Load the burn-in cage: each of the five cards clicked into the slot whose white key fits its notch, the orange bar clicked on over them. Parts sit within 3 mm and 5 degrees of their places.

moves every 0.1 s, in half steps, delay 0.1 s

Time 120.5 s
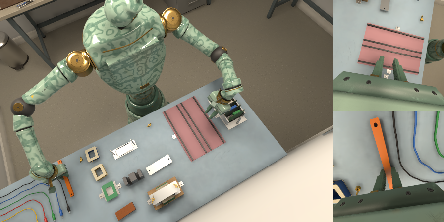C565 R346797291500600500414500449017e330709353 L540760360459588477452500588026e557740438

R507444503
R520424504
R535414509
R554410515
R570418520502500501500
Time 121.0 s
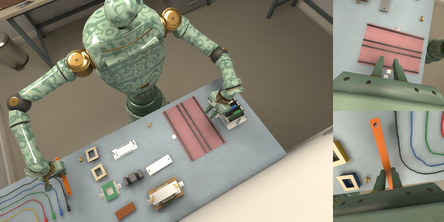C565 R351780293500600499414500449017e326705358 L540760360459588477452500588026e557740438

R583428524
R593442526
R602454528500502500500
R605462529
R606470532e530498463
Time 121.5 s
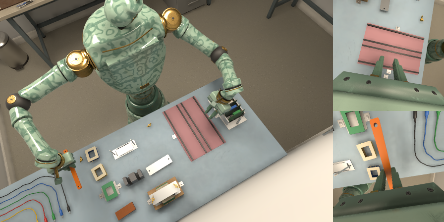C565 R374764299499600499413499451017e330704354 L540760360459588477452500588026e557740438

R605476534
R605480534
R605486534500502500500
R607488535
R607492535
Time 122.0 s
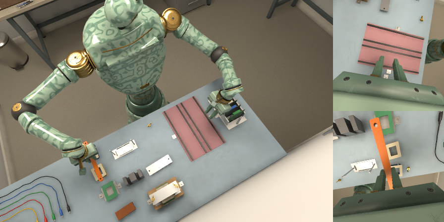C565 R399760306499600500413499451017e338704345 L540760360459588477452500588026e557740438

R606494536
R607496539
R607498539500502500500
R606500538
R604502537
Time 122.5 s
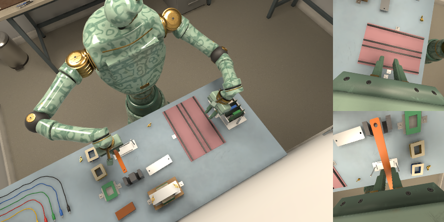C565 R427759316499600500412499452017e358704332 L540760360459588477452500588026e557740438

R603504539
R604504542
R606504543
R606506543498502499500
R603508544
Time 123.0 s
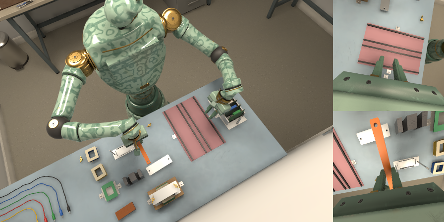C565 R455760326499600500412499452017e383703326 L540760360459588477452500588026e557740438

R601508543
R600508545
R601508547
R601508547
R601510549
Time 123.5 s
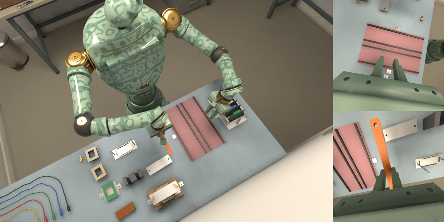C565 R481762337499600500412499453017e411703329 L540760360459588477452500588026e557740438

R592510545
R577508539
R555506529
R537504521
R519502511
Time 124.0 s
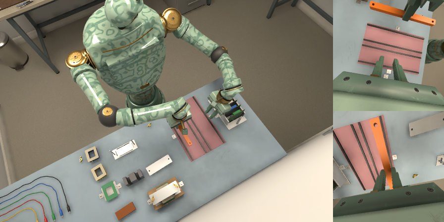C565 R504765349499600500412499453017e434704340 L540760360459588477452500588026e557740438

R509498504
hold
R500498500
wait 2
B500502500
B500508500
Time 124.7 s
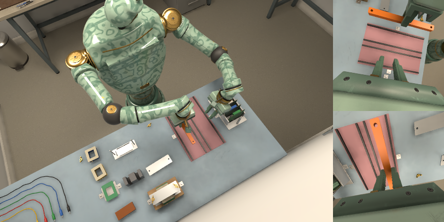C565 R506765350499600500412500453017e435704341 L540760360459588477452500588026e557740438

B501516500
B501525500
B501534500
B501542499
B502547499
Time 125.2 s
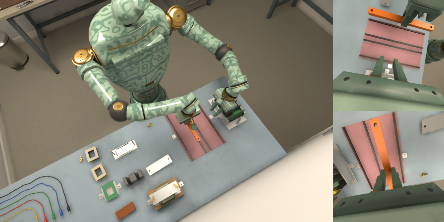C565 R516765355500600500412500453017e448705347 L550760365459588477452500588026e570740445

B502552500
B502556500
B502557500
B502557500
B502557500
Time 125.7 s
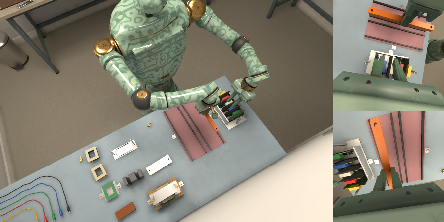C565 R541765368499600500412499453017e473704361 L575760379459588477452500588026e595740459

B502554499
B502551499
B501546500
B501540500
B501532500
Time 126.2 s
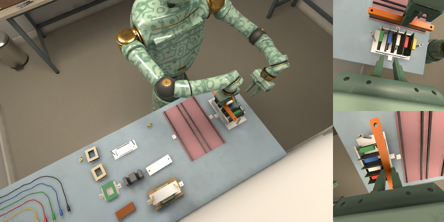C565 R564765381499600500412499453017e495704373 L598760391459588477452500588026e617740470

B501523500
B501514500
hold
hold
R496500500
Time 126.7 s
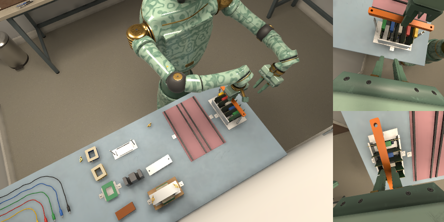C565 R572765385499600500412499453017e501704376 L606760395459588477452500588026e623740473

R497508503
R497518503
R495520502501500498500
R495514502
hold
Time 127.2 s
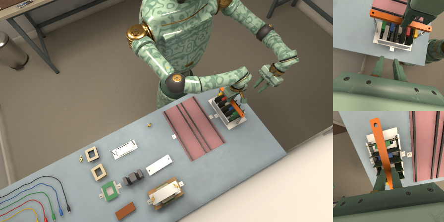C565 R571768385500600500412500453017e499707375 L605760395459588477452500588026e623740473

hold
hold
hold
R502502501502502501500
R504502502
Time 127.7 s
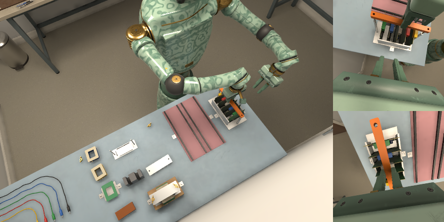C565 R571769385500600500411500453017e500707375 L605760395459588478452500588026e623740473

R503504503
R501504503
R499506502
R500508500
R500510500
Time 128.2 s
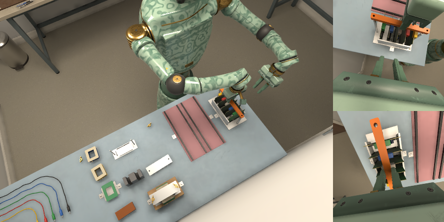C565 R571770385500600501411500454017e500708376 L605760395459588477452500588026e623740473

R499512502
R499512502
R499514502
R499514502
R499516502
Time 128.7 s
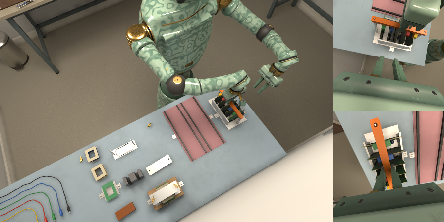C565 R571773385500600501411500454017e500710376 L605760395459588478452500588026e623740473

R499522502
R499528502502500501500
hold
R499524502
R499512502
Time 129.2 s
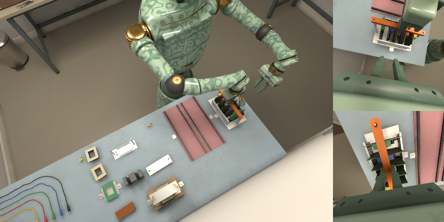C565 R571774385501600501411501454017e500710376 L605760395459588477452500588026e623740473

R499500502
R499496502
hold
hold
hold
R499498502502500501517
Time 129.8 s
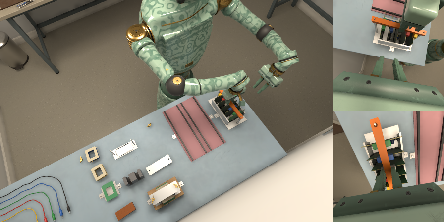C565 R571774385500600501411501454017e500710376 L605760395459588477452500588026e623740473

hold
R500500500
R500498500500500500506
R497482501
R493458501500500500510
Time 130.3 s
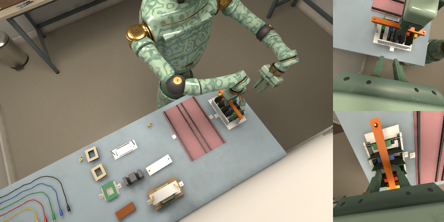C565 R572774385500600501411501454040e500710376 L605760395459588477452500588026e623740473

R483430499
R470416498500500500510
R451416496
R436426496502500501510
R433444494
